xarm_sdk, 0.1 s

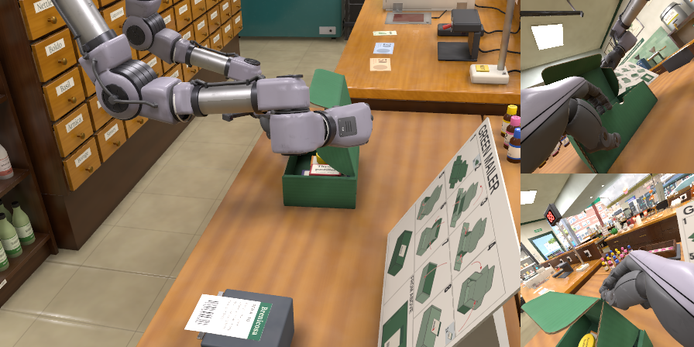R 565 -50 1047, -20 89 -42, 95 28 13, 0, tips 15 46 123, 21 53 125, 5 49 124, -11 40 63, -27 38 57. L 394 85 902, 56 -46 -69, -54 42 -73, 45, tips 15 -17 124, 23 -77 126, 5 -77 125, -11 -40 66, -27 -37 59. Base. Camera 739 -1061 1504, -30 82 -49, 95 31 -6
right.set_servo_cartesian([564.8, -50.2, 1047.0, 163.4, -64.0, 121.1])
right.set_gripper_position(0)
right.move_thumb(14.5, 46.5, 122.8)
right.move_index(20.9, 53.0, 125.2)
right.move_middle(5.0, 48.8, 123.9)
right.move_ring(-11.3, 40.0, 63.5)
right.move_little(-27.1, 37.8, 57.0)
left.set_servo_cartesian([393.9, 85.2, 901.5, -133.5, -0.5, -128.5])
left.set_gripper_position(396)
left.move_thumb(14.9, -17.0, 124.1)
left.move_index(23.2, -76.8, 125.7)
left.move_middle(5.0, -76.7, 125.2)
left.move_ring(-11.3, -40.3, 65.7)
left.move_little(-27.0, -37.5, 59.3)
base.move(0.0, 0.0, 0.0)

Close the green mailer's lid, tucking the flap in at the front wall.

right.set_servo_cartesian([545.1, -46.5, 1042.1, 155.4, -58.7, 131.6])
right.set_gripper_position(5)
right.move_thumb(17.5, 65.4, 113.8)
right.move_index(19.9, 41.0, 120.2)
right.move_middle(5.0, 39.8, 118.9)
right.move_ring(-11.4, 40.0, 60.5)
right.move_little(-27.1, 37.8, 54.9)
left.set_servo_cartesian([390.6, 86.3, 891.4, -135.2, -0.2, -128.5])
left.set_gripper_position(267)
left.move_thumb(15.0, -17.0, 124.1)
left.move_index(21.2, -53.9, 121.1)
left.move_middle(5.0, -76.2, 124.6)
left.move_ring(-11.6, -40.3, 65.0)
left.move_little(-27.2, -37.6, 58.8)
base.move(-0.1, 0.1, 0.0)
